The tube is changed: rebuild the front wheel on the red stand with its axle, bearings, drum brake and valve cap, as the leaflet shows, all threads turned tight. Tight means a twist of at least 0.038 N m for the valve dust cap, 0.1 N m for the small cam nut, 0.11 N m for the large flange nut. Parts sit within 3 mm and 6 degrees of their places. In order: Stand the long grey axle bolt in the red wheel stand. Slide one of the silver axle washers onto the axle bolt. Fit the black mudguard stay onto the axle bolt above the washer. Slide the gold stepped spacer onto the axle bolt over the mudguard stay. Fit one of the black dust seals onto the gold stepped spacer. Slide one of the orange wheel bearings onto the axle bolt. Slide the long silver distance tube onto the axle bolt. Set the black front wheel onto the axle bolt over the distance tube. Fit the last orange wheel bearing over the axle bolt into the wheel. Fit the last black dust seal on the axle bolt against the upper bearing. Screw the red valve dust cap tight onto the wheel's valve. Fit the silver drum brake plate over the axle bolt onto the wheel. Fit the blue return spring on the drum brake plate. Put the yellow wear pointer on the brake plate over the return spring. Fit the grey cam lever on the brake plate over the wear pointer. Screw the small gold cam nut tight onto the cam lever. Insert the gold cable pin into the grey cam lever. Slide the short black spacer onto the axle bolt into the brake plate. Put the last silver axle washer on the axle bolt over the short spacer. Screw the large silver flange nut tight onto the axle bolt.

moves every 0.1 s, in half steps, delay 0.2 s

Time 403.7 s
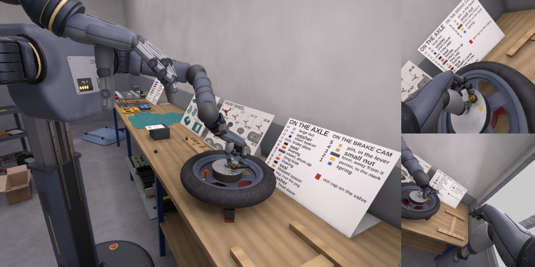C520 R474515346525597507593474527096t515489624i521603625m504605626r487605622l472603603e374502299 L534593432500600500403500474007t510469624i520438625m507456569r490459562l478459555e496519501

Lt503491499i500509499
Lt501488497i501512497
Lt498489497i501511497
Li502511497
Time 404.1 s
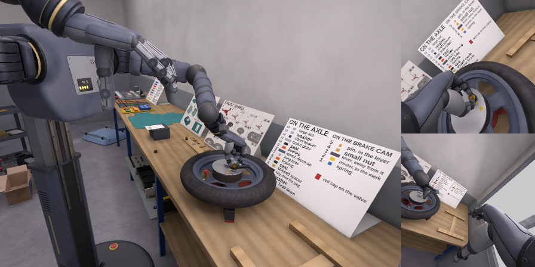C520 R474515346525597507593474527096t515489624i521603625m504605626r487605622l472603603e374502299 L534593432500600500403500474003t516466624i516442625m507456569r490459562l478459555e496519501

Lt498489497
Lt498489497i503511497
Lt498488497i503511496
Lt499487497i503511496
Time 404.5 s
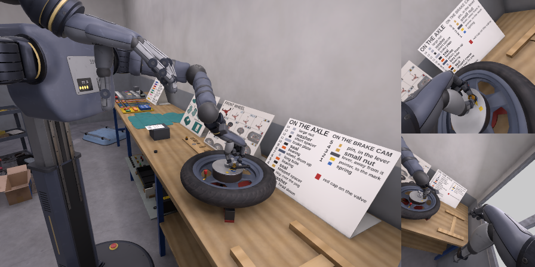C520 R474515346525597507593474527096t515489624i521603625m504605626r487605622l472603603e374502299 L535593432500600500403500474002t513466624i517443626m507456569r490459562l478459555e496519501

Li503511496
Lt501487498i502511497
hold
Lt497498500i502502500
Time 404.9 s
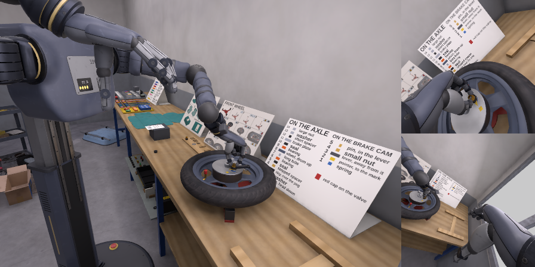C520 R474515346525597507593474527096t515489624i521603625m504605626r487605622l472603603e374502299 L534593432500600500403500474000t509464624i522444625m507456569r490459562l478459555e496519501

Lt495500499i503499499
Lt495501499i504498499
Lt499503500i501496500
Lt505506500i496494500
